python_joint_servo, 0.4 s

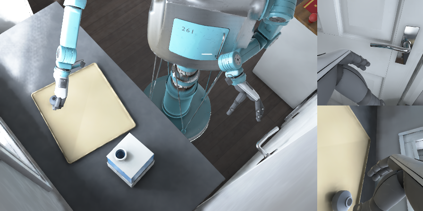R joints -27 53 1 92 20 -20 1, 332 -538 94, 14 -44 -89, 95 31 0, 69, tips 15 5 124, 22 88 125, 4 88 125. L joints -20 12 -34 139 122 97 -55, 308 242 259, 69 0 -72, 1 -100 0, 96, tips 15 12 123, 21 -106 124, 4 -106 125. Torso joints 422. Base. Camera 866 -72 1460, -40 -2 -92, -19 98 7
right.servo_j([-0.480, 0.931, 0.010, 1.613, 0.351, -0.356, 0.019])
right.gripper.move(0.069)
right.move_thumb(0.015, 0.005, 0.124)
right.move_index(0.022, 0.088, 0.125)
right.move_middle(0.004, 0.088, 0.125)
left.servo_j([-0.355, 0.218, -0.593, 2.423, 2.126, 1.691, -0.960])
left.gripper.move(0.096)
left.move_thumb(0.015, 0.012, 0.123)
left.move_index(0.021, -0.106, 0.124)
left.move_middle(0.004, -0.106, 0.125)
torso.move(0.422)
base.move(0.000, 0.000, 0.000)

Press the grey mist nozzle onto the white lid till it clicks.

right.servo_j([-0.462, 0.871, 0.027, 1.516, 0.316, -0.319, 0.019])
right.move_thumb(0.015, 0.004, 0.124)
right.move_middle(0.004, 0.089, 0.125)
